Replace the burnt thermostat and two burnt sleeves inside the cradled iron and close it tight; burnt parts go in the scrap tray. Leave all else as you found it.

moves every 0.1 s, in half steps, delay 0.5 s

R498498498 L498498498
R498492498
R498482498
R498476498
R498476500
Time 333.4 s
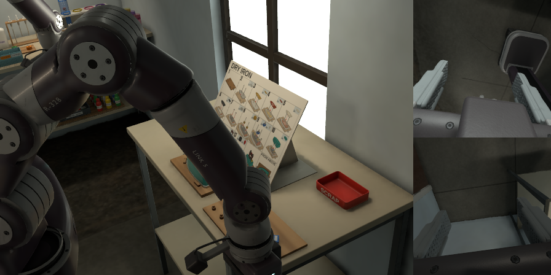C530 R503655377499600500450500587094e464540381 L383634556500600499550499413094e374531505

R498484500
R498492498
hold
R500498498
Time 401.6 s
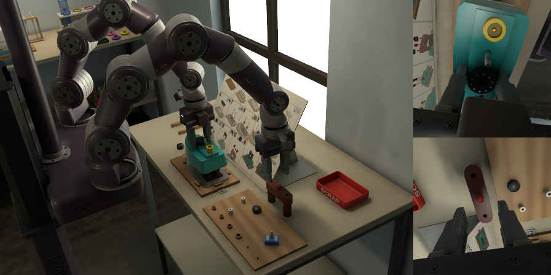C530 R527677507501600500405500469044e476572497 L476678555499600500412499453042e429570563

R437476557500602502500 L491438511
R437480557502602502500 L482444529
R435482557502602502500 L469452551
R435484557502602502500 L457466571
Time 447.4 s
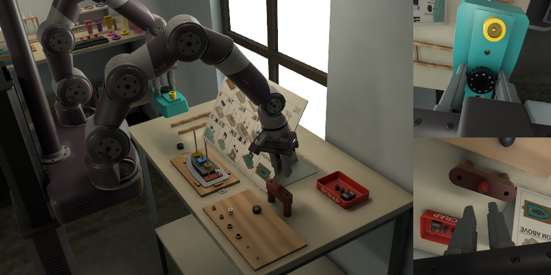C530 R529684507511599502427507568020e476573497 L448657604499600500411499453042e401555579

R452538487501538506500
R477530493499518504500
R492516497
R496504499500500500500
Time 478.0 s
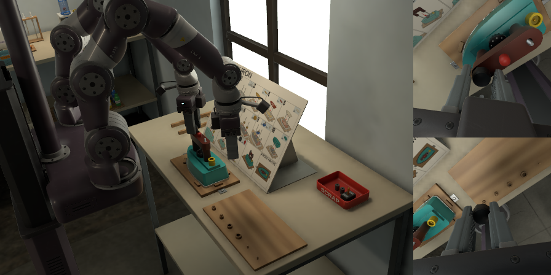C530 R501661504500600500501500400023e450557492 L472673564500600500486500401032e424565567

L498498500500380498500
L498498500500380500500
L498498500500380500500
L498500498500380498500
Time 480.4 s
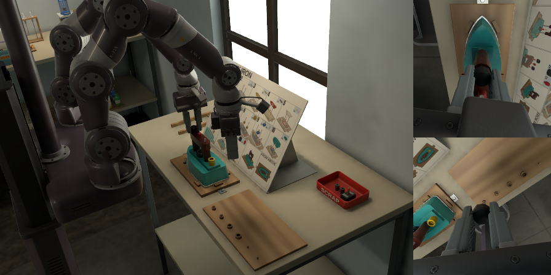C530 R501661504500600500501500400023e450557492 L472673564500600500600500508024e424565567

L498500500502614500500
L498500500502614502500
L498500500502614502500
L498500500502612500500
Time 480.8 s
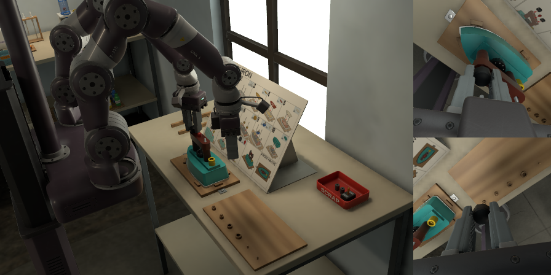C530 R501661504500600500501500400023e450557492 L472673564500600500573500431024e423565567

L498500500502612500500
L498500500502614500500
L498500500502614500500
L498500500502614500500
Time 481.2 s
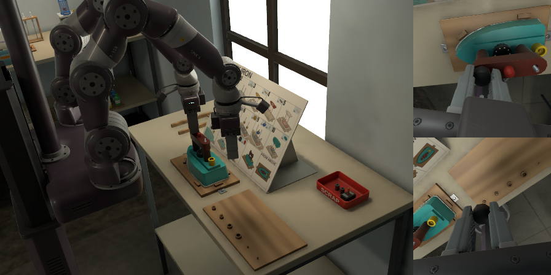C530 R501661504500600500501500400023e450557492 L471673564500600499496499400024e424565567

L498500500502614498500
L498500500502612498500
L498500500502612498500
L498500500502614498500
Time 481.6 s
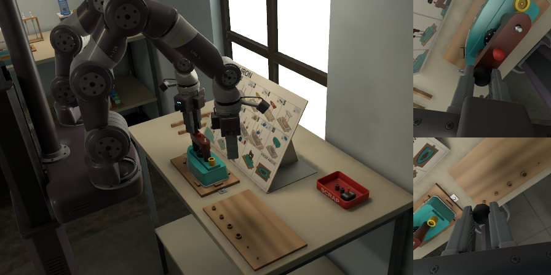C530 R501661504500600500501500400023e450557492 L472673564499600499423499436024e424565567

L498500500500614498500
L498500500500614500500
L498500500500612500500
L498500500500612498500
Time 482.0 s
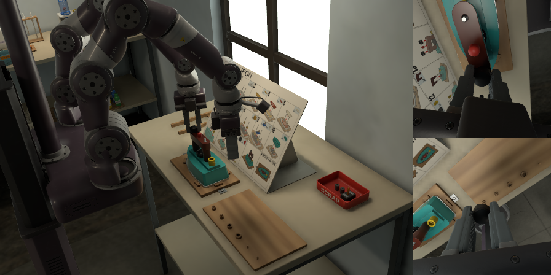C530 R501661504500600500501500400023e450557492 L472673564499600500401499516024e424566567

L498498500500588500500
L498498500500544500500
hold
hold
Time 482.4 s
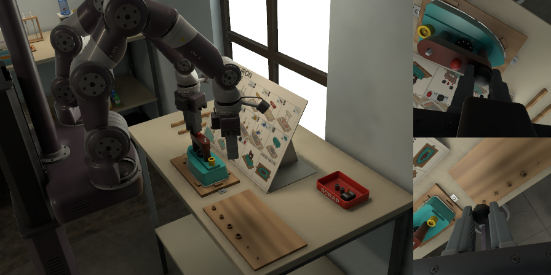C530 R501661504500600500501500400023e450557492 L472673564499600500446499584024e424566567

L496498501500486500510
L496498501500468500508
L498498500500432500500
L498500500500398498500
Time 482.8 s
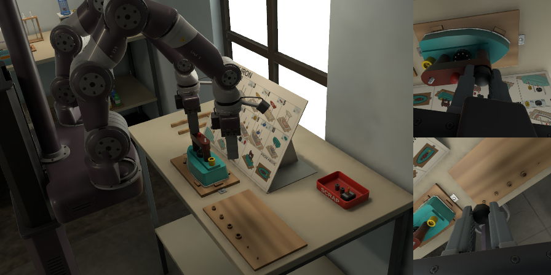C530 R501661504500600500501500400023e450557492 L472673564499600500484500599024e424566567

L498500500500384498500
L498498500500380500500
L498498500500380500500
L498498498500380500500
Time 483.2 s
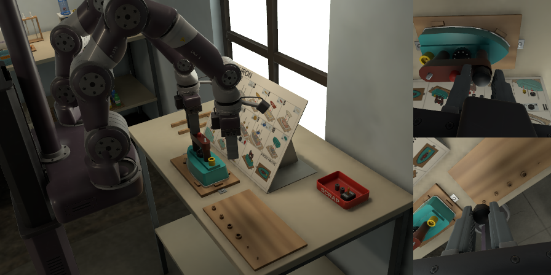C530 R501661504500600500501500400023e450557492 L472673564499600500458500591032e424566567

L496498499500380500500
L498498500500380500500
L498500500500380500500
L498498500500380498500
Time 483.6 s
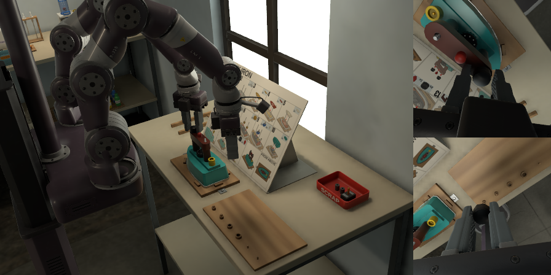C530 R501661504500600500501500400023e450557492 L472673564499600500403499525032e424566567

L496498501500380498500
L496498501498380500500
L498498500498380500500
L498498500500380500500
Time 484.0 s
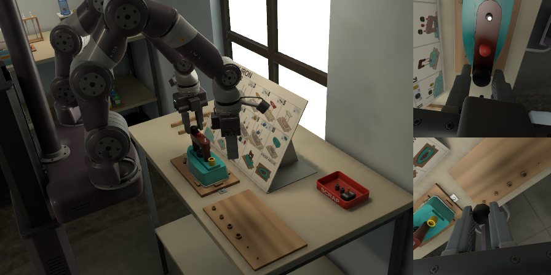C530 R501661504500600500501500400023e450557492 L472673564499600500420499440032e424566567

L498500500500380500500
L498500500500380498500
L498498500500382498500
L496498501500382500500
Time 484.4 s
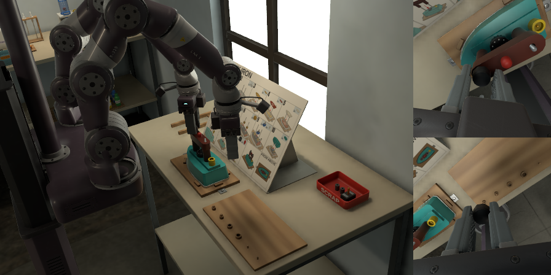C530 R501661504500600500501500400023e450557492 L472673564499600500497500400032e424566567

L498498500500380500500
L498498500500380498500
L498498500500380498500
L496498501498380498500
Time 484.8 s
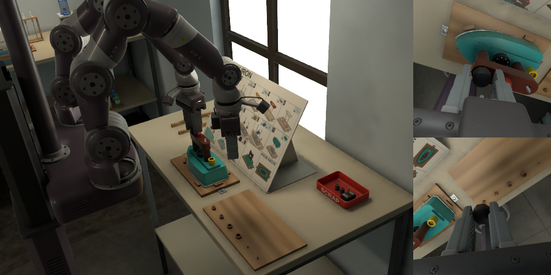C530 R501661504500600500501500400023e450557492 L472673564500600500576501435032e424566567

L498498500498380500500
L498498500500388500500
L498498500500430500500
hold
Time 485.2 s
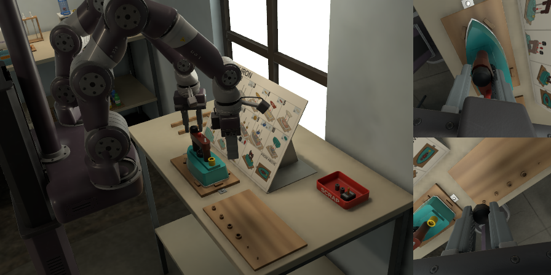C530 R501661504500600500501500400023e450557492 L472673564499600500598500519032e424566567

L498498500500496500500
hold
hold
L496500499500502498468
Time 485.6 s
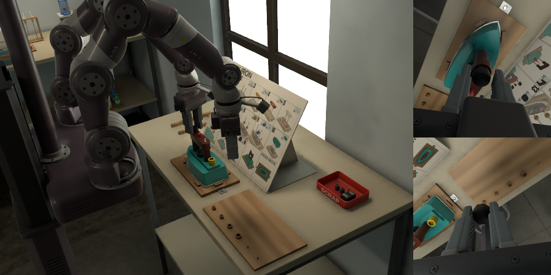C530 R501661504500600500501500400023e450557492 L472673564499600500560501580032e424566567

hold
L498498500500500500500
hold
L498498500500508500500
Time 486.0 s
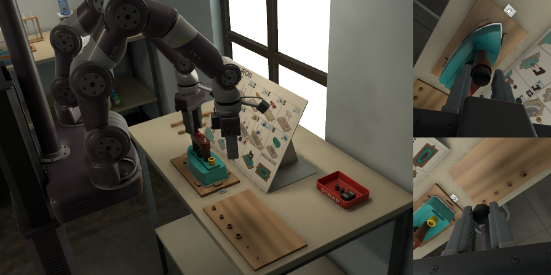C530 R501661504500600500501500400023e450557492 L472673564499600500558501582032e424566567

L498498500500546500500
L498498500500588500500
L498498500500610500500
L498498500502612500500
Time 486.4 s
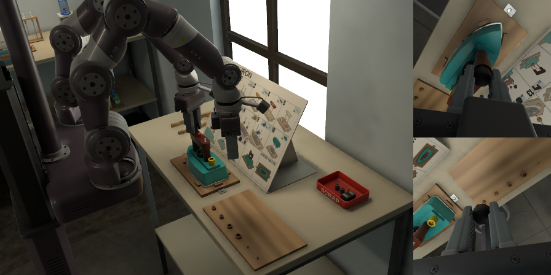C530 R501661504500600500501500400023e450557492 L472673564499600500558500581024e424566567

L498498500502612500500
L498498500500614500500
L498498500500614500500
L498498500500614500500
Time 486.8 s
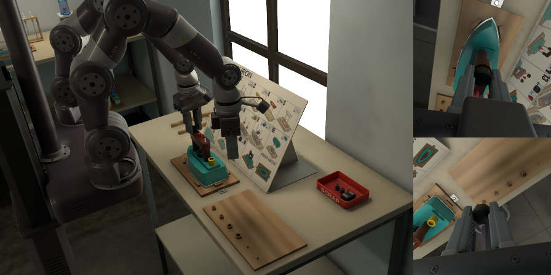C530 R501661504500600500501500400023e450557492 L472673564499600500592501539024e424566567

L498498500500614500500
L498498500502612500500
L498498500502612500500
L498498500500614500500
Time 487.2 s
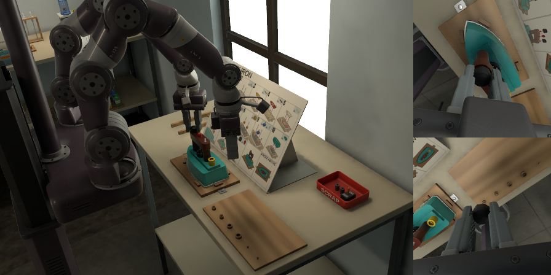C530 R501661504500600500501500400023e450557492 L472673564499600500590500457024e424566567

L498498500502614500500
L498498498502614500500
L498498498502612500500
L498498498502612500500
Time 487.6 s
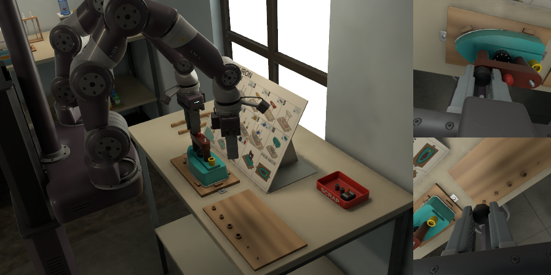C530 R501661504500600500501500400023e450557492 L472673564500600500528500404024e424566567

R498498498 L498498498502614500500
L498498498502614500500
L498498498502614500500
L498498498500612500500
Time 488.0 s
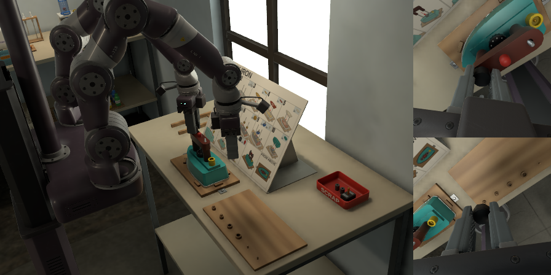C530 R501661504500600500501500400023e450557492 L472673564499600500446499416024e424566567

L498498498500612500500
L498498498500614500500
L498498498500614500500
L498498498500614500500
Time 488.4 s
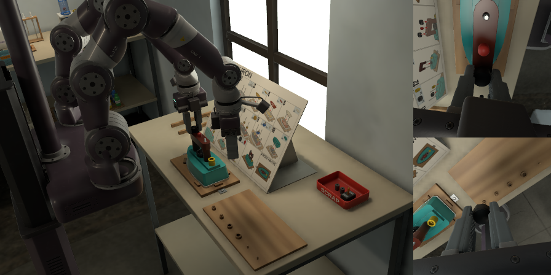C530 R501661504500600500501500400023e450557492 L472673564499600500401499484024e424566567

L498498498500614500500
L498498498500604500500
L498498498500566500500
hold
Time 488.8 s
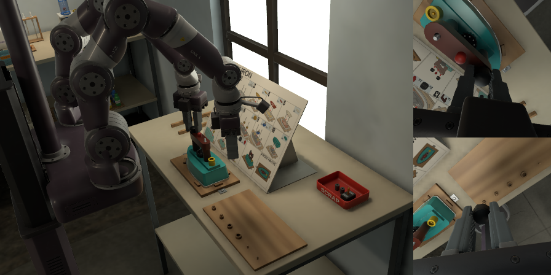C530 R501661504500600500501500400023e450557492 L472673564499600500423499563024e424566567

L498498498500504500500
hold
hold
L498498500500486500510
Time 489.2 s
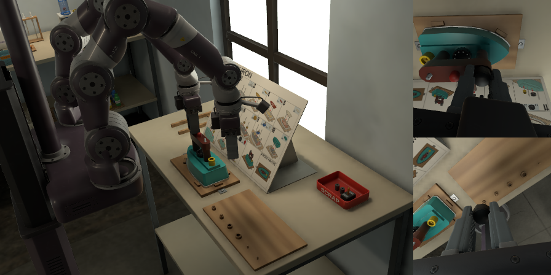C530 R501661504500600500501500400023e450557492 L472673564499600500482500598024e424566567

L498498500500466500508
L498498500500432500500
L496500501500402500500
L496500501500388500500
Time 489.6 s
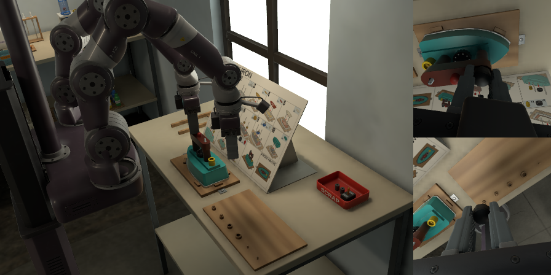C530 R501661504500600500501500400023e450557492 L472673564499600500484500599024e424566567

L498498500500384500500
L498498500500384498500
L498498500500384498500
L496498499500386500500
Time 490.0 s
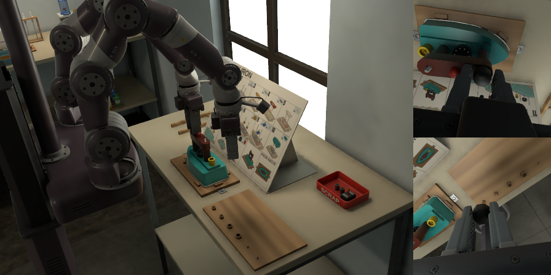C530 R501661504500600500501500400023e450557492 L472673564499600500441500581032e424566567

L498498500500386500500
L498498500500384500500
L498498500500384500500
L498498500498386500500
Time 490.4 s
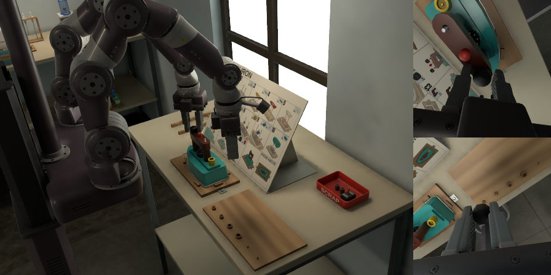C530 R501661504500600500501500400023e450557492 L472673564500600500400500507032e424566567

L498500500498386500500
L496500501500384500500
L496498501500392500500
L498498500500432498500
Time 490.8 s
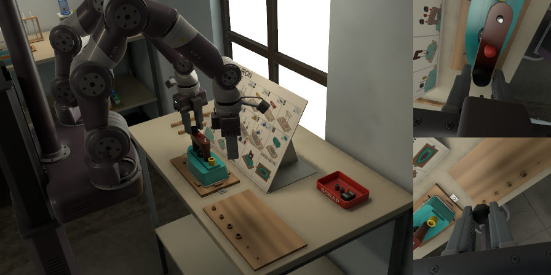C530 R501661504500600500501500400023e450557492 L472673564499600500430500429032e424566567

L498498500
L498498498500496500500
hold
L498498500
